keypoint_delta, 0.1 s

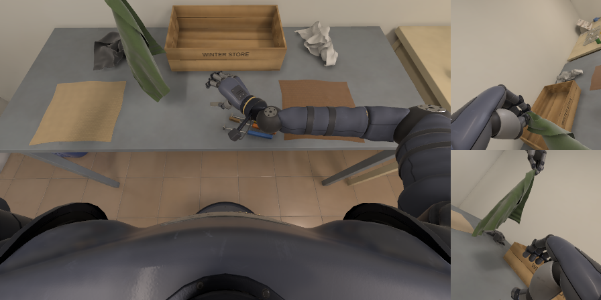R -33 465 410, -47 72 50, -48 -69 54, 57, tips 15 11 124, 21 83 126, 4 83 125, -12 84 122, -27 86 109. L -263 185 481, 33 89 32, -63 46 -62, 0, tips 15 -55 118, 23 -57 126, 4 -48 122, -12 -50 122, -28 -52 110. Base. Head 0 66. Camera 596, 0 91 41, 100 0 0

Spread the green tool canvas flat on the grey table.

R494507504477490505473472492t500500500i500501500m500500500r500500500l500500500 L499499499503499503503498503t505478485i497523489m501504498r500500500l500500500 B500500500
